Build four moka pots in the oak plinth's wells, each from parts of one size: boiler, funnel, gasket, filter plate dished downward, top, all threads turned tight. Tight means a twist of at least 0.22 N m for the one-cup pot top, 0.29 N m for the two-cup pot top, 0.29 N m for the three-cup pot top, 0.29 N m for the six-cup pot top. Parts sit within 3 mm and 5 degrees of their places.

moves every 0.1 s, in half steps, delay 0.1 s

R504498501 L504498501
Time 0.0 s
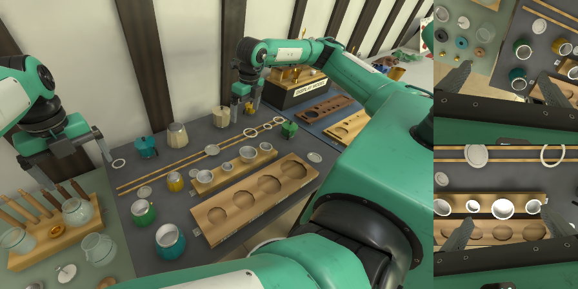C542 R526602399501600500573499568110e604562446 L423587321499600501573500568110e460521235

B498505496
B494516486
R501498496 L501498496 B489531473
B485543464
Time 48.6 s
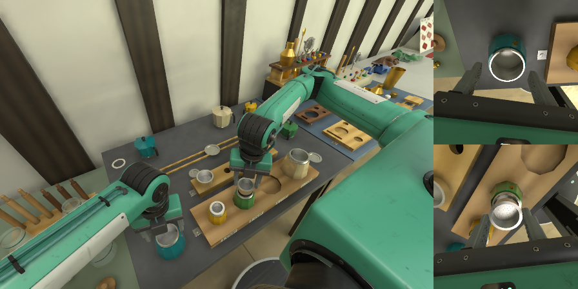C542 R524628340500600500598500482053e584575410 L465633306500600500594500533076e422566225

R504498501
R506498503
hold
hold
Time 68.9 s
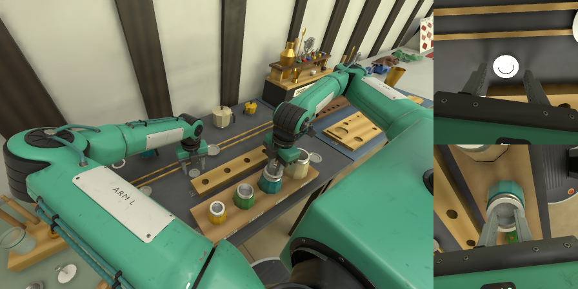C542 R550630357500600500544500410027e619575418 L478650375500600501594500535060e434559301

R500512500 L502520498
R500510498 L502516498
L500508498
R503502496 L500502498
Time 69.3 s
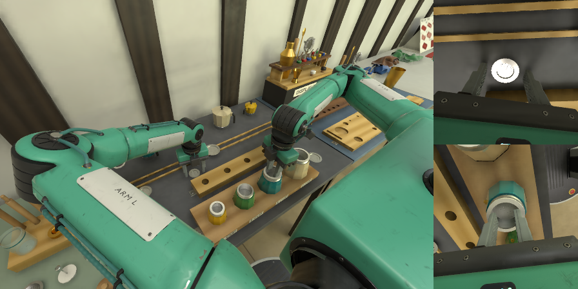C542 R549633357500600500544500410027e619577418 L478654375500600500594500535060e434561302

R502500498
hold
R500498498500500500497 L500500498500500500476
R500498498
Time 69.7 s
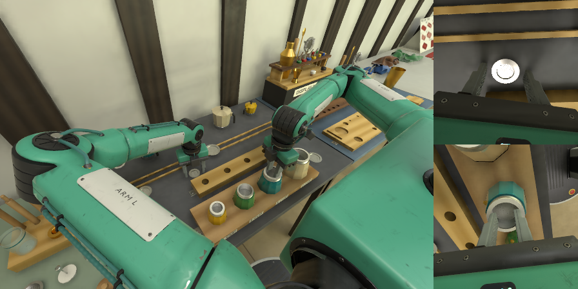C542 R549633357500600500544500410024e619577418 L478654375500600501594500535050e434562302

hold
hold
R502496498 L502496500
R502484498 L502484500
R504470501500500500540 L503468496500500500504
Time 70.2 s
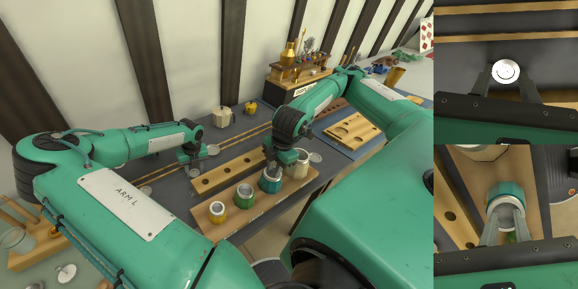C542 R550633357500600500544500410024e619577418 L478654375500600500594500535043e434562302

R513456508500502500540 L506448487e500470490
R529448519500502500540 L512434476
R557454537500502500523e588472495 L522426453
R579464555500504500500e623480487 L533428428
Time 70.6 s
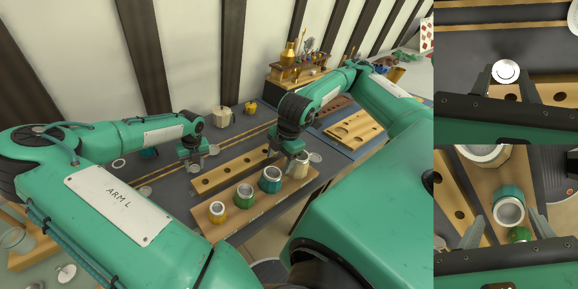C542 R556622362500600500542500409076e629570418 L480641370500600501594500535043e433553296

R590480560500504500500e643498478 L542438411
R593492563500504500500e645506464 L545452404
R594502561500506498500 L546464400498500500500
R594510561502506498500 L547474396
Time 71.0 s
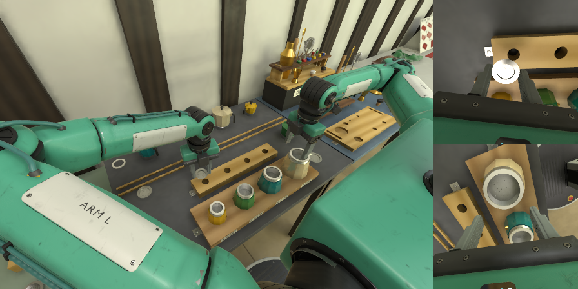C542 R575620375500600499539499408076e661571411 L490630350500600501594500535043e430546285

R592518559502504500500 L547482394e493482465
R592526557500504500500 L547492396e494484471
R589536552500504498500 L537506417e497496483
R583548549502504498500 L525518443
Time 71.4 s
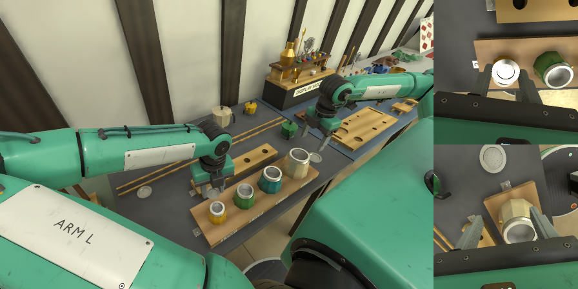C542 R593625386499600499536499407076e682574399 L499628331499600501594500535043e429543279

R574564544502504498500 L513522470
R561574536 L504520488
R539568522500502500500 L500512498
R519558509
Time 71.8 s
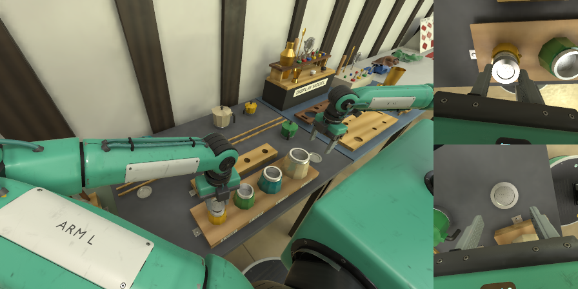C542 R608641396500600499534499406076e699577383 L501632326500600500594500535043e428545279

R506554501 L498500498
R500548498
R498528498
hold
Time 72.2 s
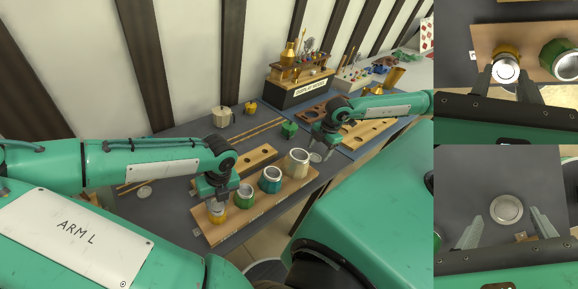C542 R609650396500600499534499406076e699578383 L501633326500600500594500535043e428545279

R500498498
hold
hold
R498498498
R496498497
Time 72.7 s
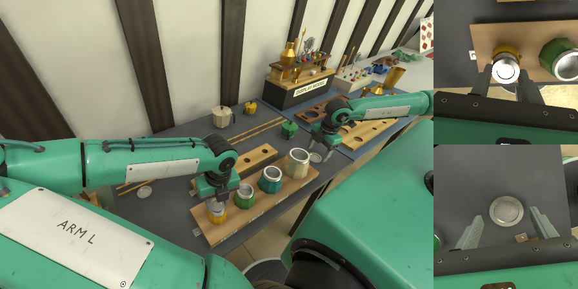C542 R609651396500600500534500406076e699578383 L501633326500600500594500535043e428545279

R496498497 L498500498
hold
hold
hold
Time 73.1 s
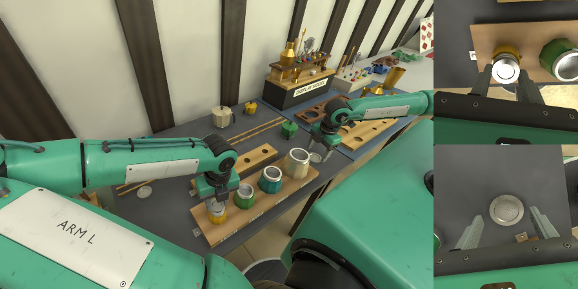C542 R608651396500600500534500406076e699578384 L501633326500600500594500535043e428545279

R499508496 L501506496
R499518496 L501512494
R499520496 L501512496
R498516498 L500510498
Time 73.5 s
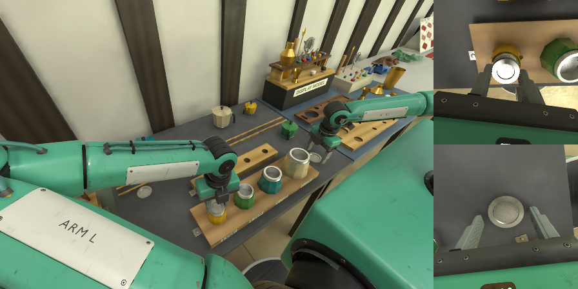C542 R608653396500600499534499406076e698579384 L501634326500600500594500535043e428546279

R500510498
hold
hold
R500498498502500500476 L500500498500500500510
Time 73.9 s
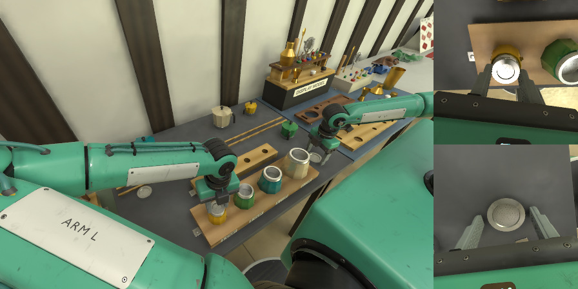C542 R608656396500600499534500406076e698579385 L501636326500600500594500535043e428547280

L500500498500500500505
hold
hold
R499492496 L498496498
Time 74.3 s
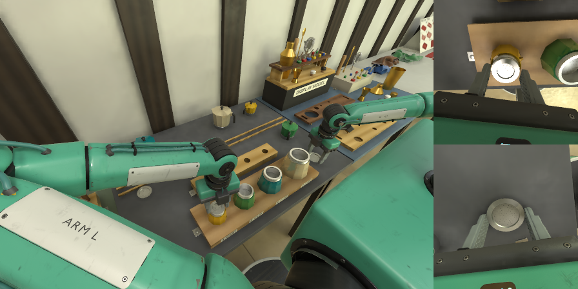C542 R608656396500600500534500406060e698579384 L501636326500600500594500535048e428547280

R499462496 L498484498
R500428498 L496470497
R500410498 L474454500
R497408495 L446442506e488478433
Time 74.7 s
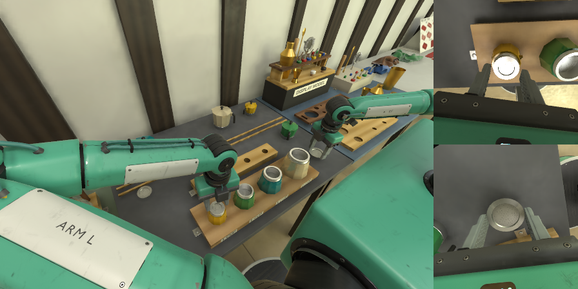C542 R608646396500600500534500406060e699578383 L500631326500600500594500535048e428545279

R480414485 L422440510e485488417
R459420475 L405444512e485498413
R437432462e440488563 L399452515e486506419
R419444451e415482580 L394454516e490508432
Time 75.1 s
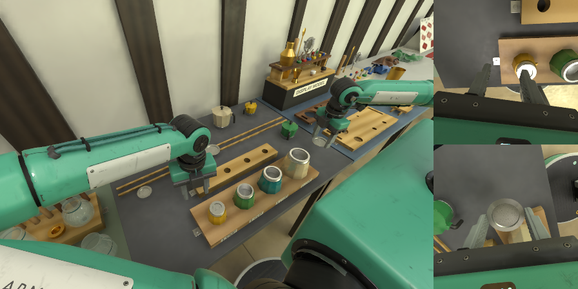C542 R600626391500600501534501406060e693575390 L480618329500600500594500535048e424543257

R409454445498500500500e395482587 L395456514e493510442
R408462441e384482583 L395460514e495510453
R409470437e373482575 L395464514e497510465
R407476435e364480568 L397468514e499508478
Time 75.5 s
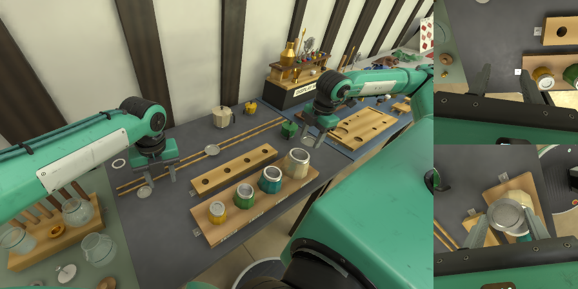C542 R583619381500600500534500406060e676572403 L460610332500600500594500535048e423545248

R407484435e358480555 L409486514e498510488
R407490435 L425500511e497512495
R407498433 L457504505e498506500
R413510434
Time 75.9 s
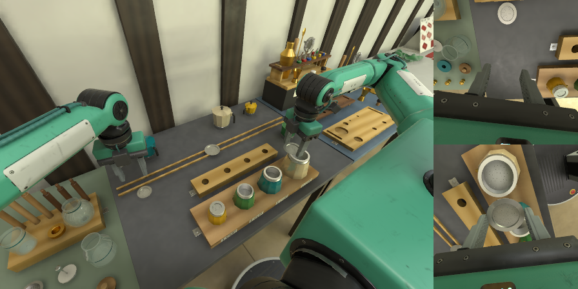C542 R560616365500600500534500406060e637566417 L441608335500600500594500535048e423548244

R431530447 L502498498
R452548460
R477554480 L504498501500500500500
R495552493
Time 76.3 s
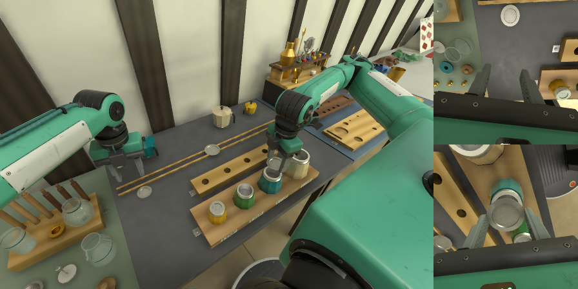C542 R549623357500600500534500406060e620569418 L440608335500600500594500535048e423548244

R504532501
hold
hold
hold
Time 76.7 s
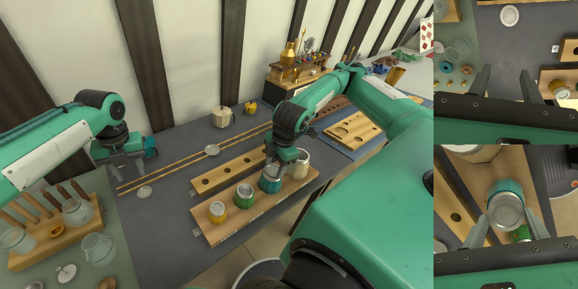C542 R549629356500600500534500406060e619574418 L441608335500600500594500535048e423547244

L502498498
hold
R506498501 L506496499
hold
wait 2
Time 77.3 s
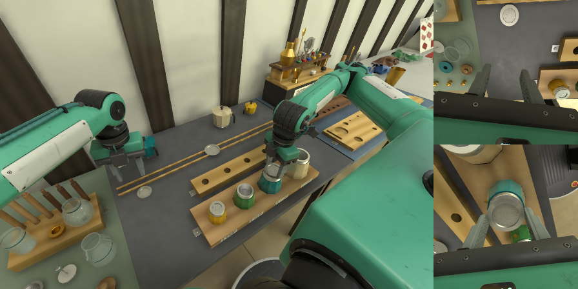C542 R550629357500600500534500406060e619574418 L441608335500600500594500535048e423547244

R502506500 L502498500
R500512500
R502512498
R502510498
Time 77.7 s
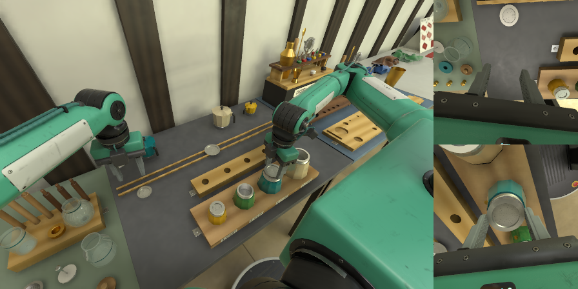C542 R549631357500600500534500406060e619575418 L441608335500600500594500535048e423547244

R502506498
R502502498500500500510
R502500498500500500505
hold
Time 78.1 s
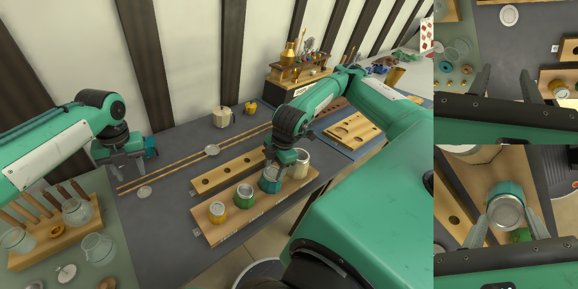C542 R549632357500600500534500406065e619576418 L441608335500600500594500535048e423547244

hold
R502496500 L500500502500498500461
R502484500 L490508515500488500500
R497472504500500500521 L475516531500476500500
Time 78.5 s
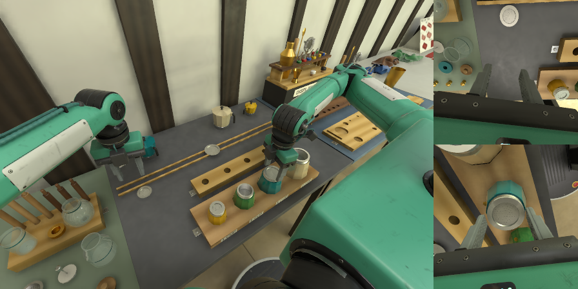C542 R549631357500600500534500406065e619575418 L440609336500600500592500538023e423547245

R476466523 L465524543500468502500
R452468545e486478498 L460530550500464502500
R433480565e482486499 L457532554502462500500
R424496573e472498498 L458530552502460500500
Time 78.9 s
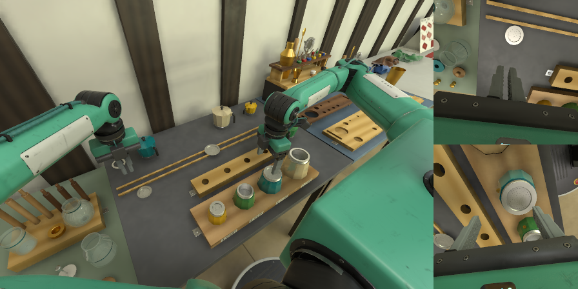C542 R540625366500600500534500406086e616571418 L431615347500600500579500561008e422548255

R421508577 L460530550500460502500
R419512579 L459530552500460502500e507506562
R419518577 L457530554502462502500e509506562
R419522577 L458532552502462502500e509512562
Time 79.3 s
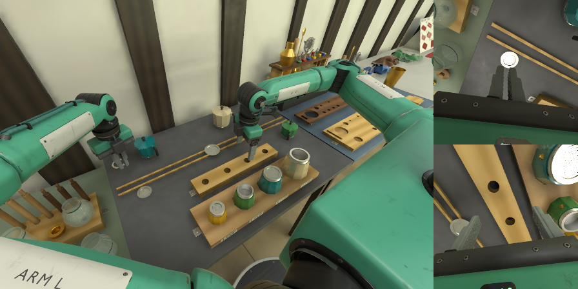C542 R524627380501600499534499406086e611572417 L423621357500600499561501579008e423549264

R422526575 L458532552502460500500e509522562
R424532573 L459532552502460500500e512522567
R426542572 L459534552502462502500
R429550568 L459534552500462502500
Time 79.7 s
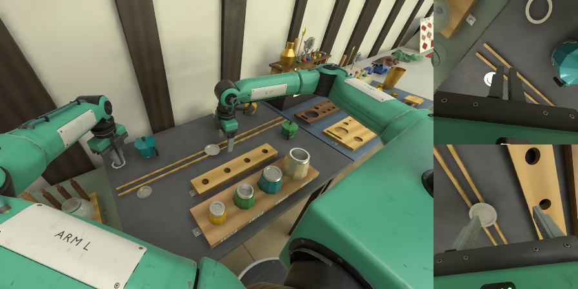C542 R507634396501600499534499406086e600575415 L413629368500600500535500594008e425553276

R443560554 L458536552500460502500
R464564535 L458538552502462502500
R483550518 L459540552502462502500
R497528506 L462542551502462502500
